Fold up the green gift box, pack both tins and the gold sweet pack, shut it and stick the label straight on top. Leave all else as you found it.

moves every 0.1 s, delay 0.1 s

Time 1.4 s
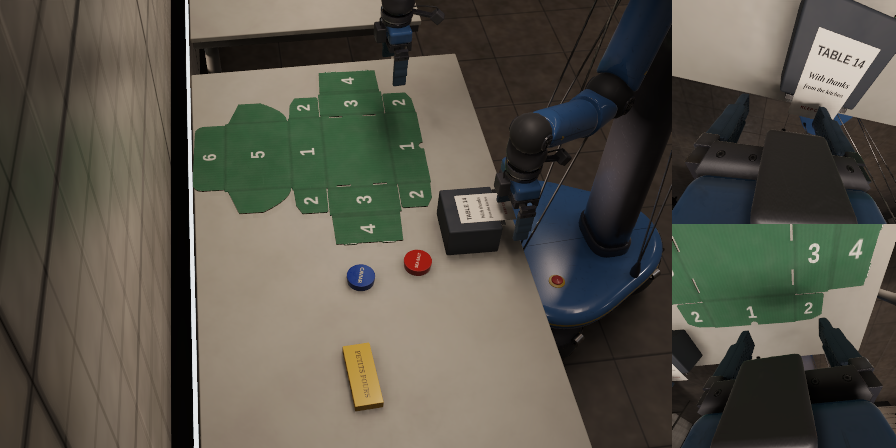C549 R532811636500600500482500598094e594772684 L588828539500600500482500598094e641794594

hold
R500497500 L500497500
R500490500e500491500 L500490500e500491500
R500482500e500482500 L500482500e500482500
R501479500e500479500 L500479500e500478500
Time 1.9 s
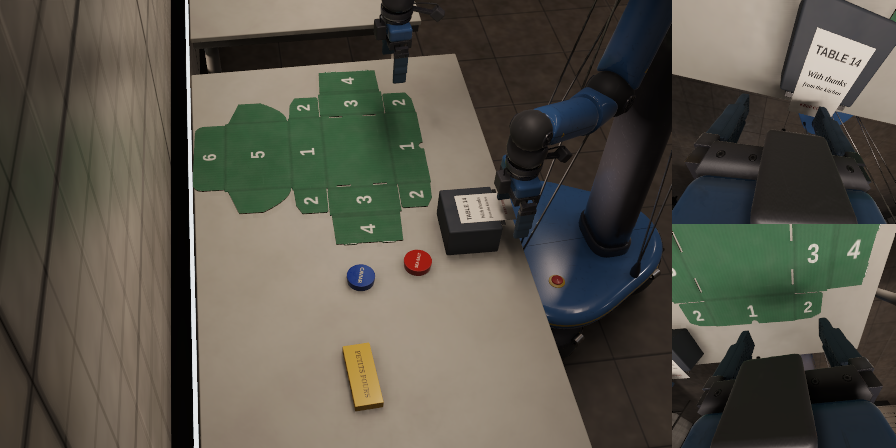C549 R532807636500600500482500598094e593768684 L588824539500600500482500598094e641790593

R501483501e501482501 L501483501e501481501
R501490501e501489501 L501490500e501488501
L500497500
hold
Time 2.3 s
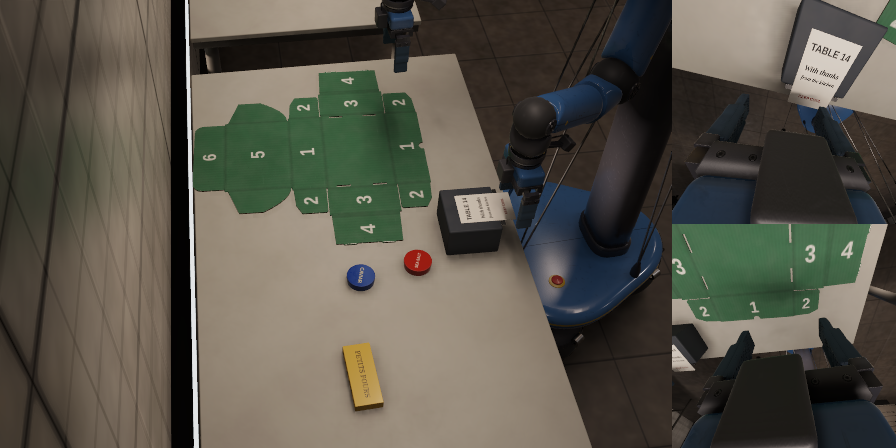C549 R533802637500600500482500598094e594763684 L588819539500600500482500598094e641785594

hold
L500499500
R500499500
B501501500
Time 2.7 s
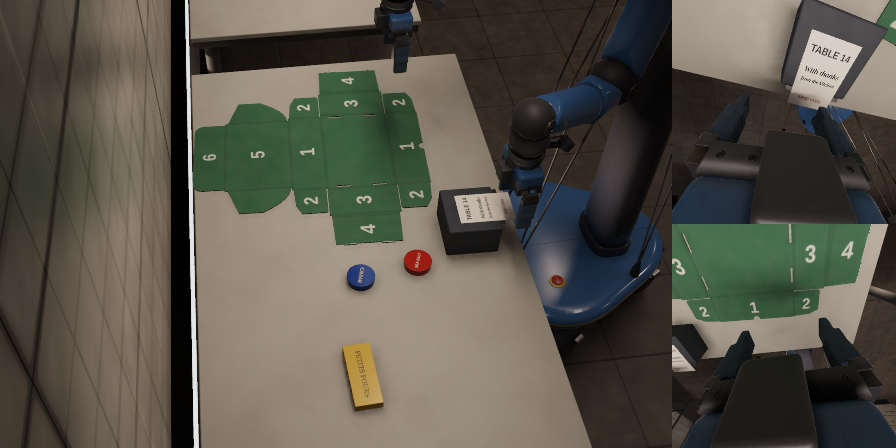C549 R532802636500600500482500598094e594763684 L588819539500600500482500598094e641785594

B505505499
B509510497
B514515496
B518519495
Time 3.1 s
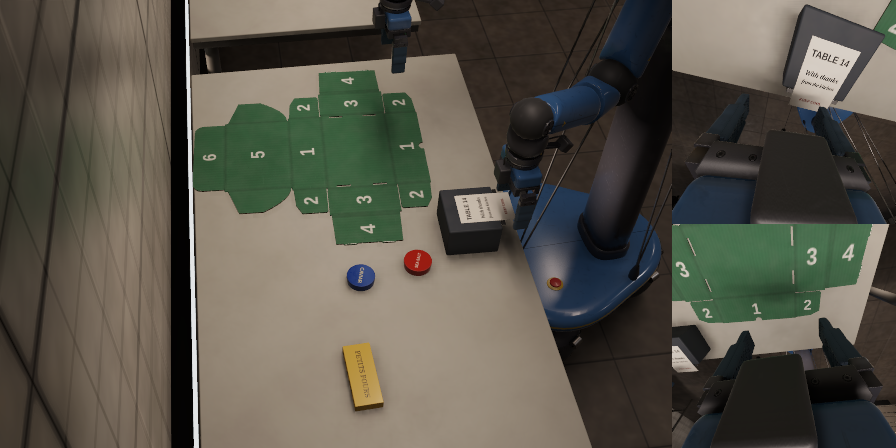C549 R530802634500600500483500598094e591763680 L585818536500600500483500598094e638785589

B523523494
B526526493
B528528492
B530530492
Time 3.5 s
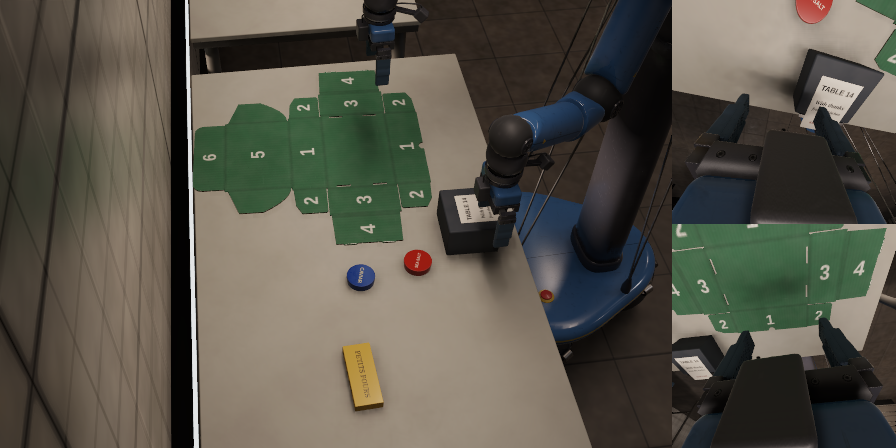C549 R519802623500600500485500599094e582763669 L572819524500600500485500599094e627785577

B532532491
B533533491
B533534491
B532533491
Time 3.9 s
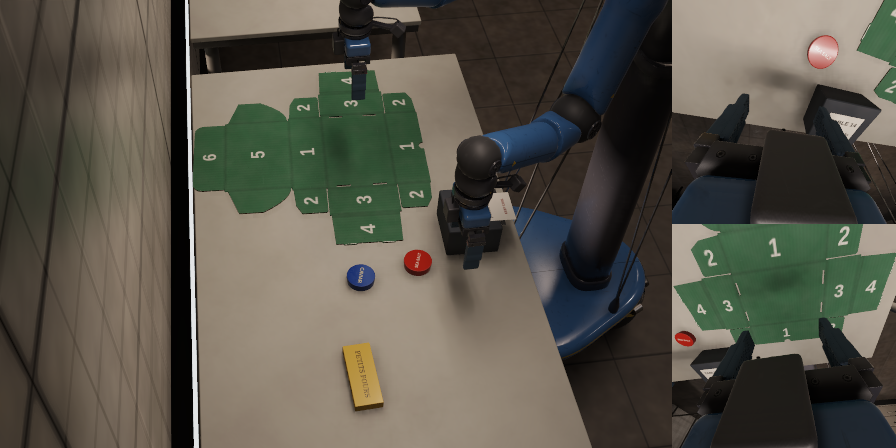C549 R506802611500600500488500599094e570763655 L556819510500600500487500599094e612785562

B531532491
B530530492
B528528493
B525525493
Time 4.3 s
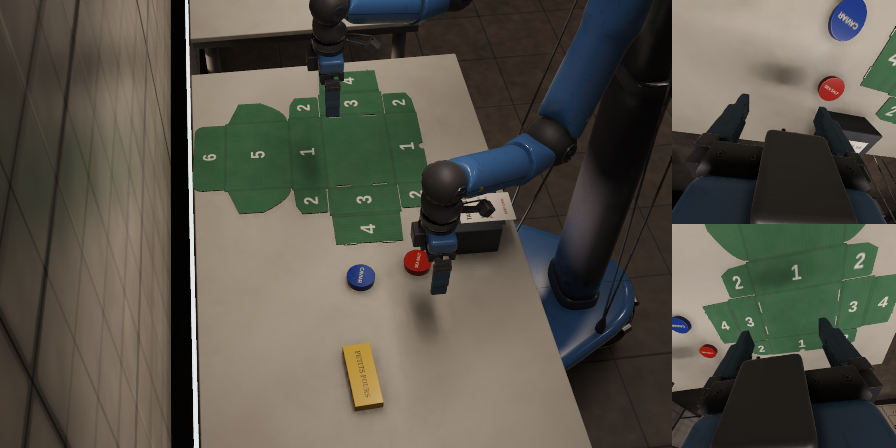C549 R494802599500600500490500600094e559763641 L541819497500600500490500599094e599785547

B521522494
B517518495
B513513496
B508509498
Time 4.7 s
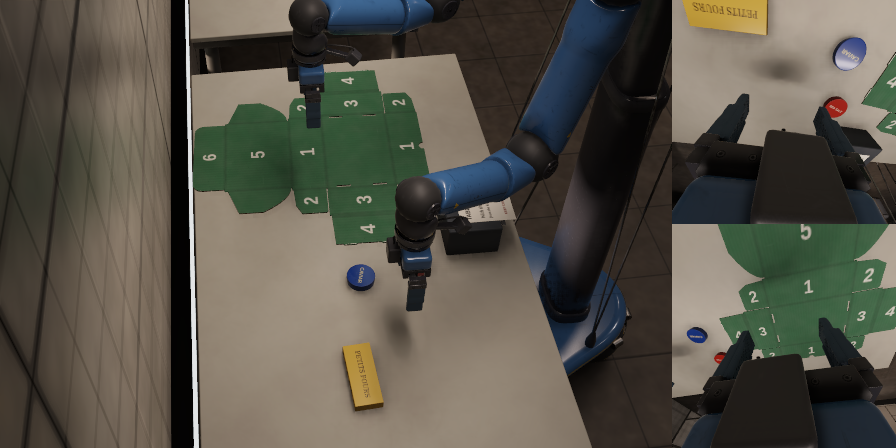C549 R486802592500600500492500600094e552763634 L532819489500600500492500600094e590785539

B504504499
hold
hold
hold
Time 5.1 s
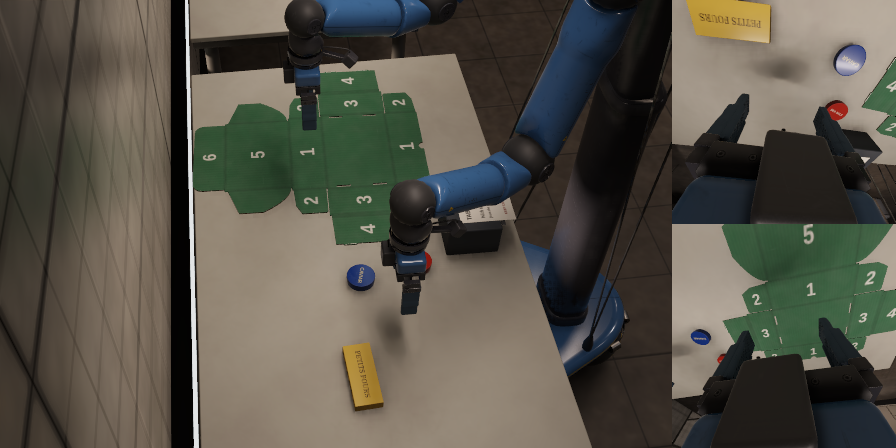C549 R485802592500600500492500600094e551763633 L531819489500600500492500600094e589785538

hold
hold
R505506508500500501460 L500504508498500502460
R512513520499500502460 L502507519496500504460
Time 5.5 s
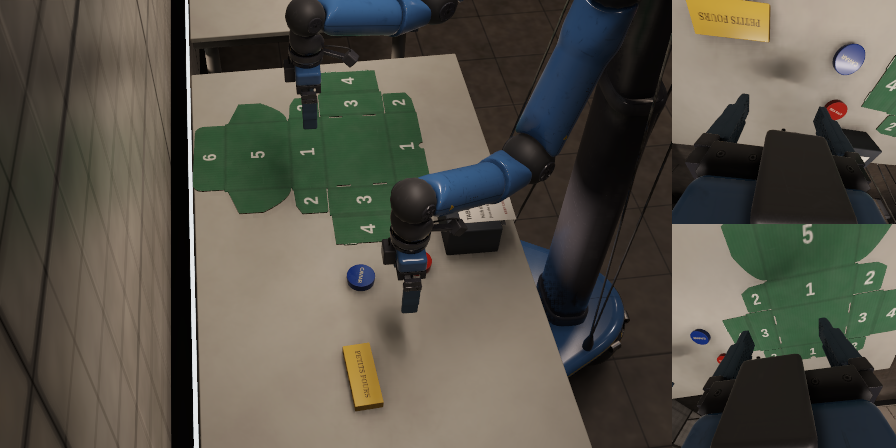C549 R486803593499600500492500600094e552765634 L531820490499600499492501600094e590786540

R520519533499500503460 L506510531498500503460
R524523540499500503500 L508511539500500500500
R526526543499500502500 L507512542500500499460
R525526541500500501460 L506514541500500499460
